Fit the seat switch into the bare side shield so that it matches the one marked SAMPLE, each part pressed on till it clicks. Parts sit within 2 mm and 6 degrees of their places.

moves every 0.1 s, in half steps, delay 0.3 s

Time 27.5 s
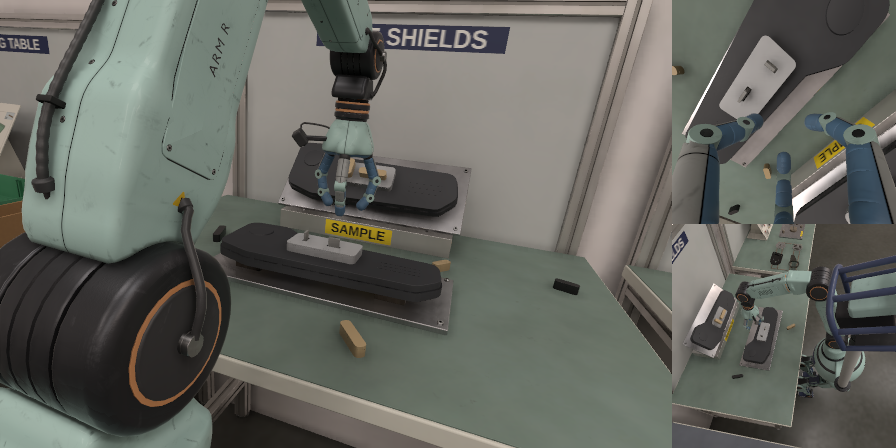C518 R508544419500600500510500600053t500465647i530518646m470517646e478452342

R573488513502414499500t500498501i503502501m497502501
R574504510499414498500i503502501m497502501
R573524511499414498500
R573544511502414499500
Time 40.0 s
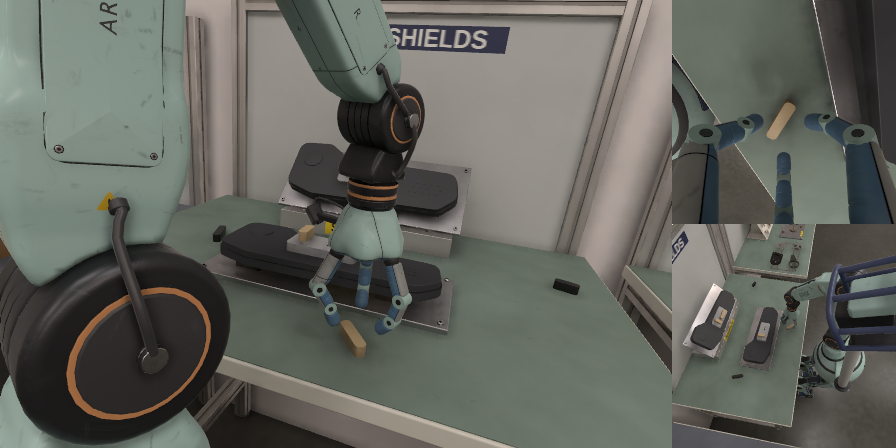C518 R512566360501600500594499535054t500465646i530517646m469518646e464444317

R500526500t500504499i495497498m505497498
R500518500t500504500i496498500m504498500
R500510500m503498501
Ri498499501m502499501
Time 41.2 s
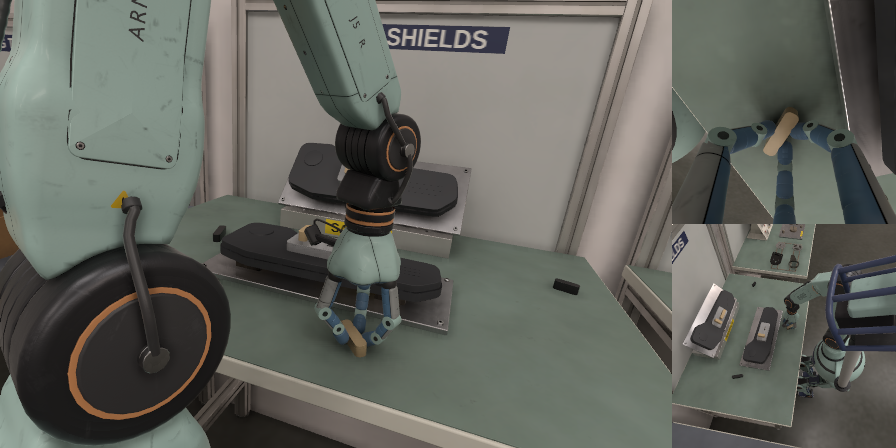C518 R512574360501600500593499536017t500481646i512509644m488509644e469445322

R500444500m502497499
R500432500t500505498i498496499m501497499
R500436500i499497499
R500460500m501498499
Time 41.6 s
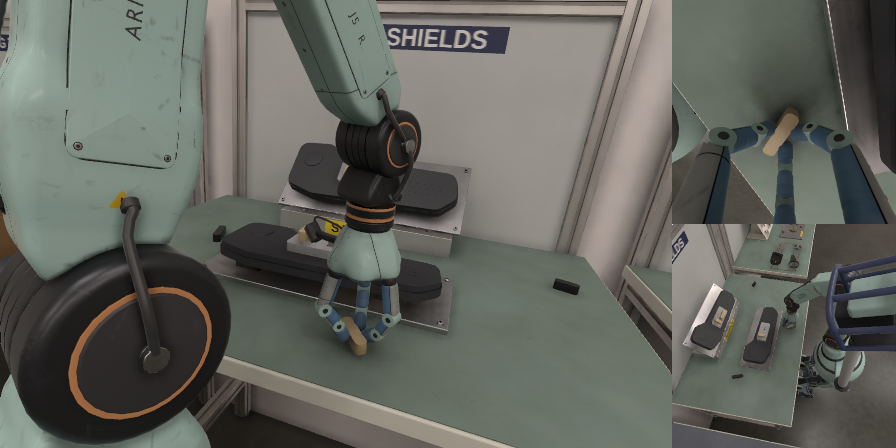C518 R512571360501600500593499536016t500481646i511509644m488509644e468445320

R500488500m501498500
hold
hold
R497492511499494503500m501497499
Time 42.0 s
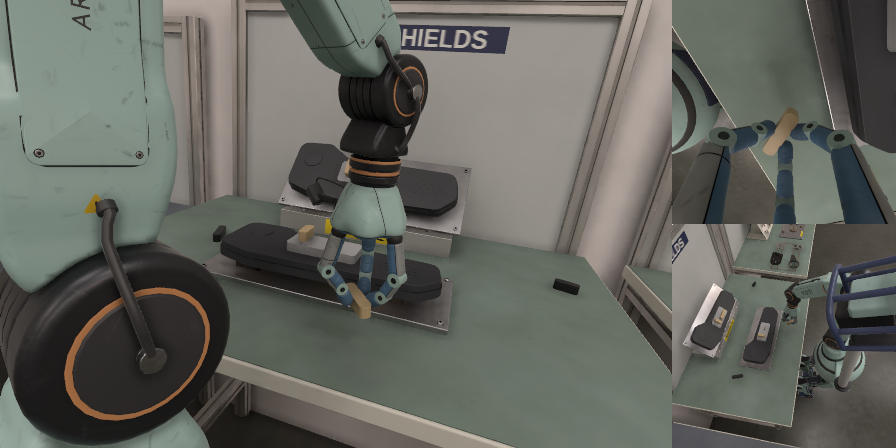C518 R512559359501600500593499536017t500481646i512509644m488509644e460444312

R495480523499486503500i499497499
R492464540499476503500
R489448558499466503500
R486440569499460503500
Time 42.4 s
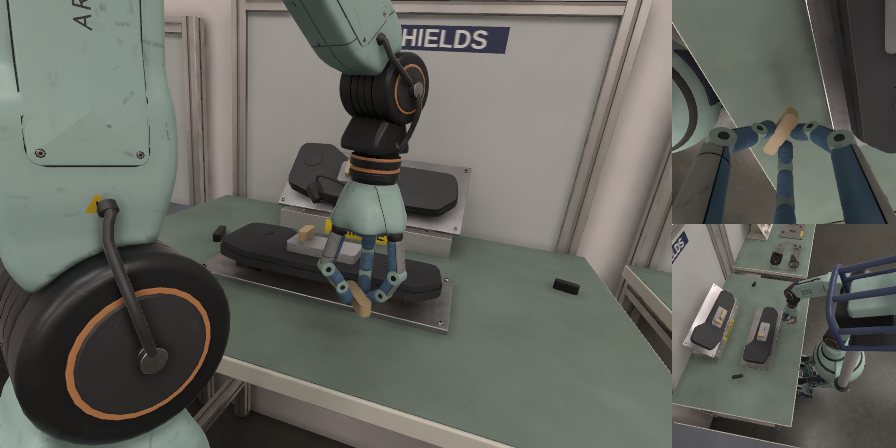C518 R512558360500600500593500538017t500481646i512509644m488509645e461444313

R486442576497458503500
R485460580497454503500
R484482583497452505500
R483506587497450505500
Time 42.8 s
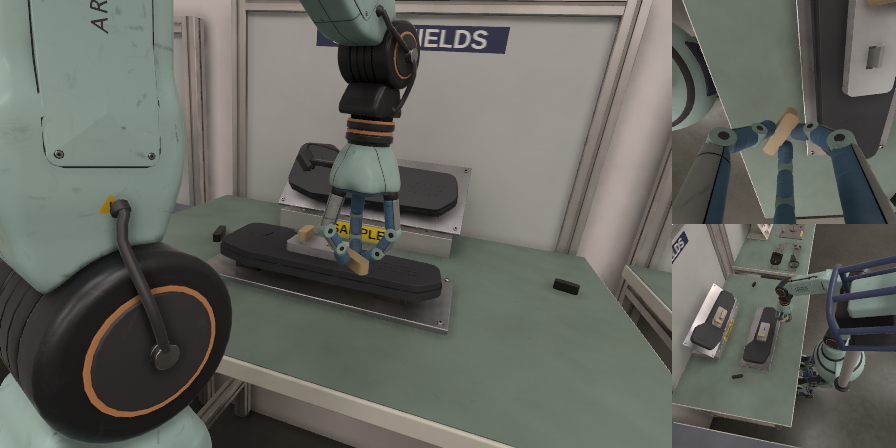C518 R510548372499600498581502558017t500481646i512509644m488509644e463444313

R482524589497450503500
R484534576498456501500
R486534557498466501500
R492526534501480502500
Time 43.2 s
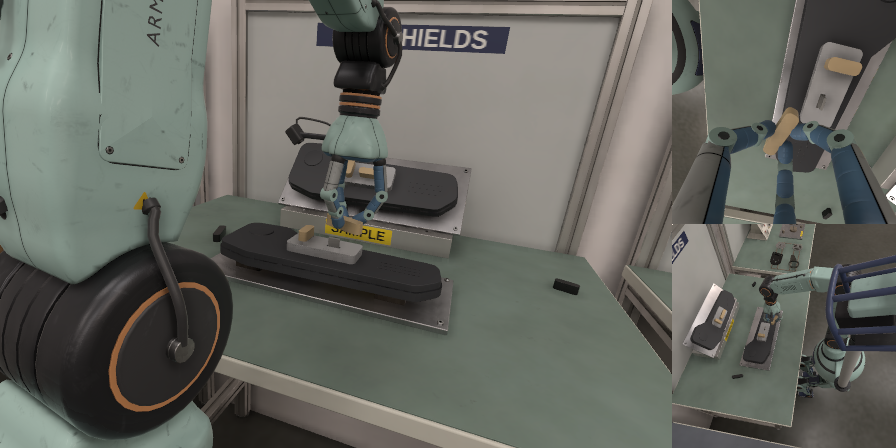C518 R506543390498600494555506583017t500481646i512509644m488509644e470446323

R498516515503492501500
hold
R500502500
R500500500500500500500
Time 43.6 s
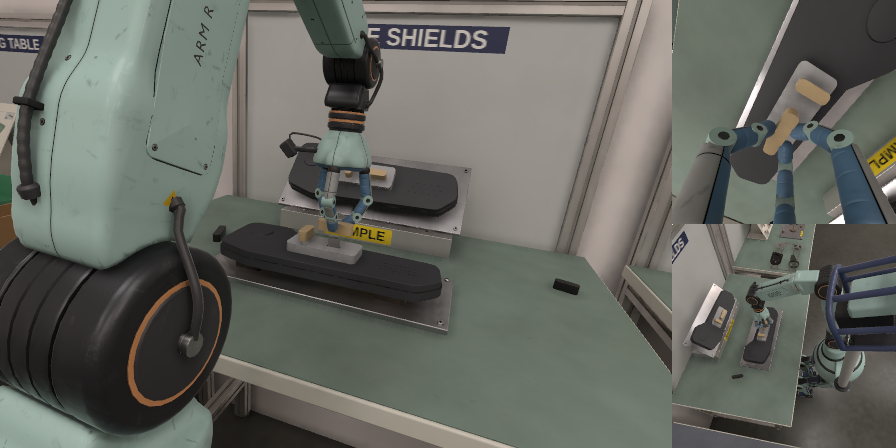C518 R503549403499600491532509594017t500481646i512509644m488509644e475449335

hold
hold
hold
hold
R500502500499500498500
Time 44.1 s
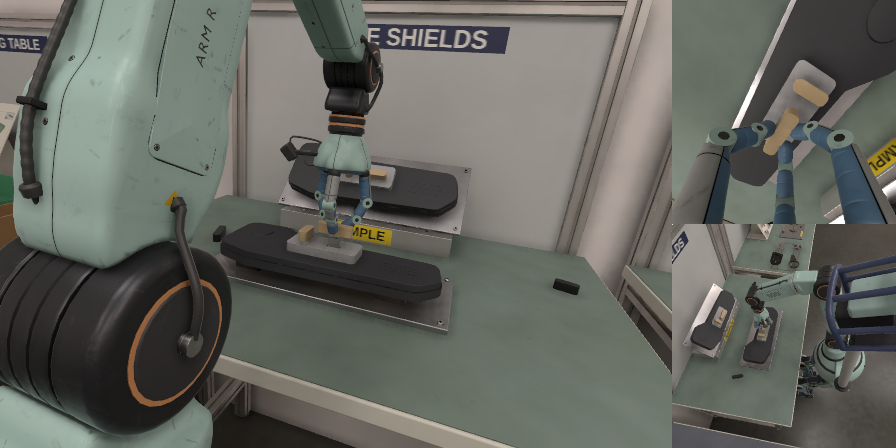C518 R503550403499600492531508595017t500481646i512509644m488509644e475449336

R500504500
R500506500501500496500
R499508498
R497508499
R500510500
R501510502
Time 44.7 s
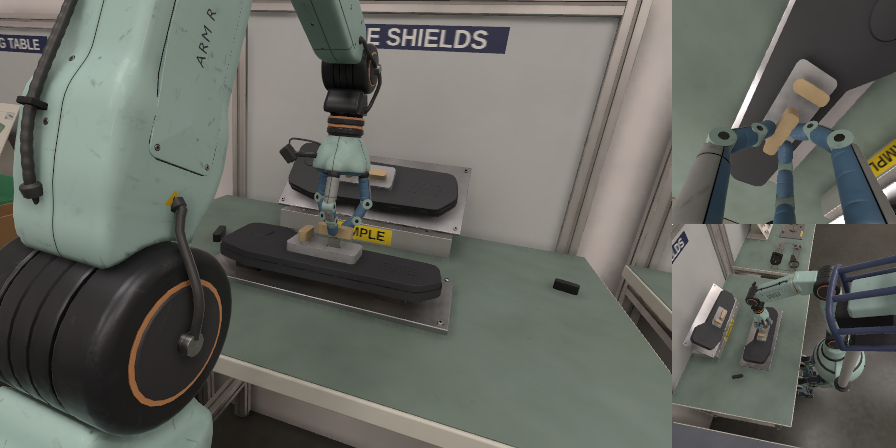C518 R503551403501600492531507595017t500481646i512509644m488509644e475449336

R500508500
R500506500
Ri500496500
hold
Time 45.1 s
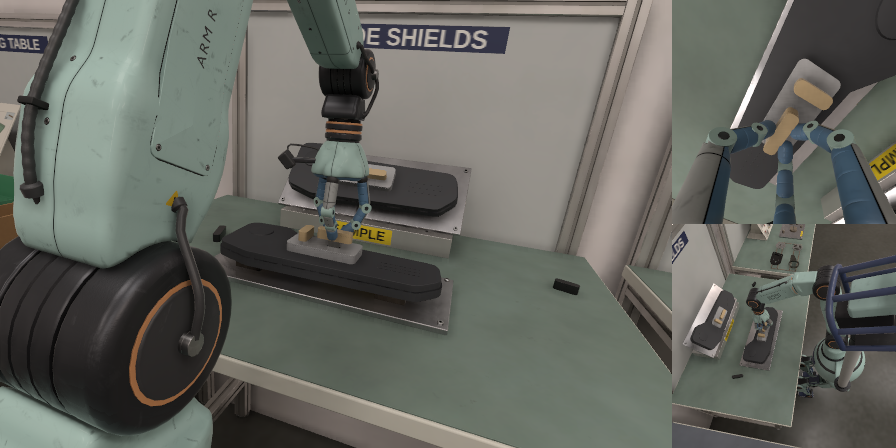C518 R503553403501600492531507595017t500481646i512509644m488509644e475450336

hold
R500502500t500510496i492494495m507494496
R500506500t500517492i483489489m515489490
R500510500t500520490i480487486m518487487
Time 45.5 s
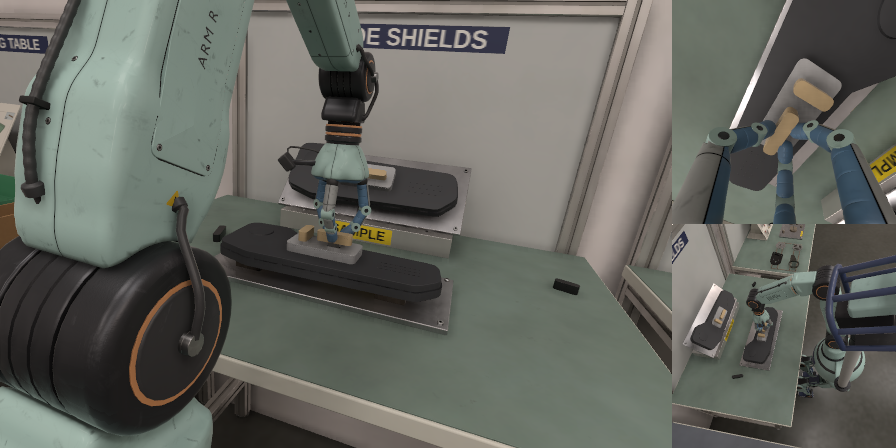C518 R503554403501600492531507595017t500481646i513509645m488509644e475450337

R500512500t500521489i482487487m517487487
R500512500i486487489m514487489
R500514500t500521489
R500518500i487486489
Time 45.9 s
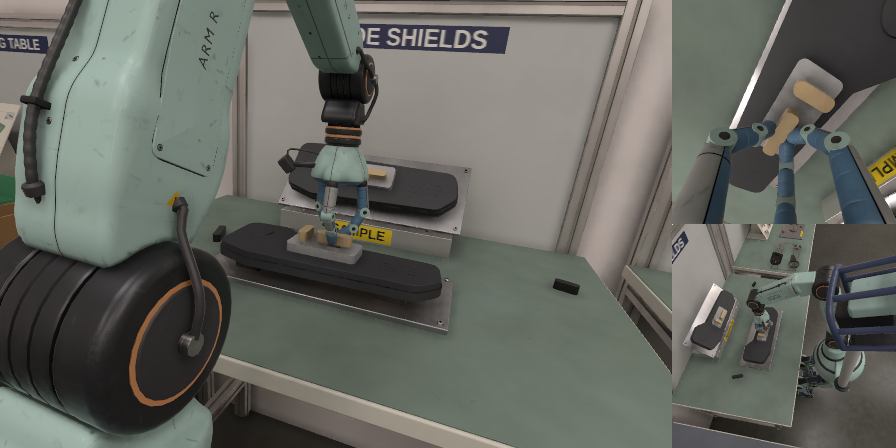C518 R503555403501600492531507595010t500482646i506508642m493508642e475450337

R500520500
hold
hold
R501512502t500519491i489488491m512488491
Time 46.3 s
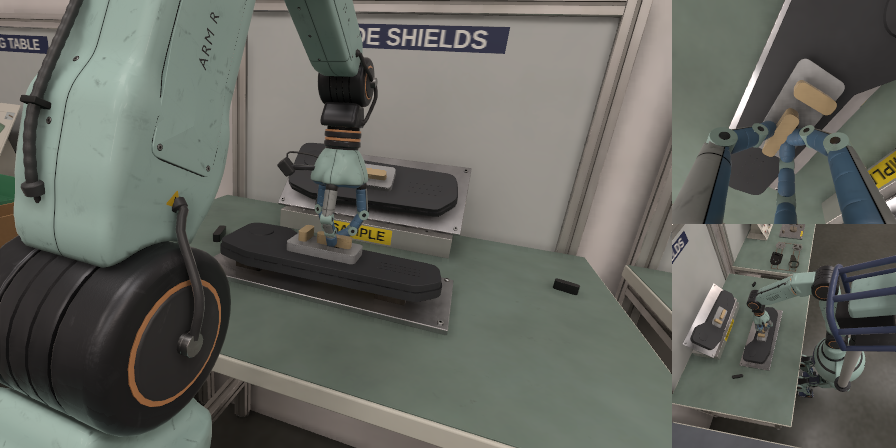C518 R503556403501600492531507595009t500482645i505508642m494508642e475450338

R501504502t500516493i492490494m509490494
R501498502t500514494i494491495m506492495
R501492502t500512495i496492497m505493497
Rt500512495i497493497m504494497
R500496500t500511495i497494497m503494497
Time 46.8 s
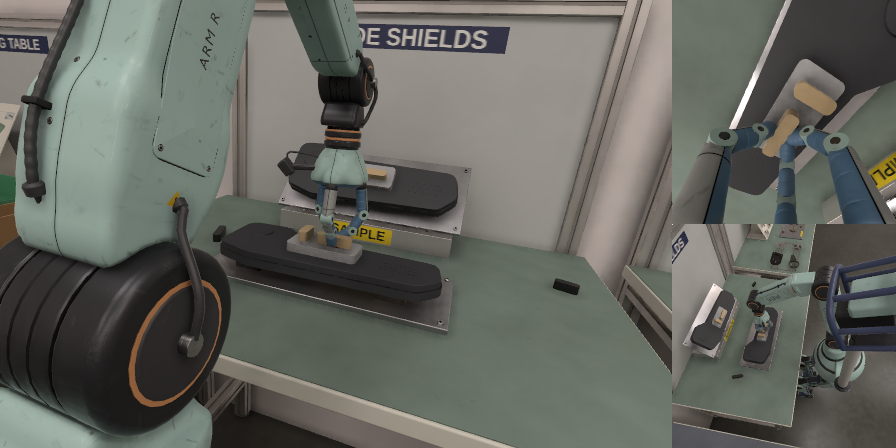C518 R503556403501600492531507595010t500482646i505509642m493508642e475450338

R500496500i497494497m503495497
Rt500510496m502495498
Rt500508497i498496498m502496498
R500498500t500503499i499499499m501499499
Rt500499500i501501500m499500500
R500488500t500497500i503501500m497501500
R500474500t500495499i504502500m496502500
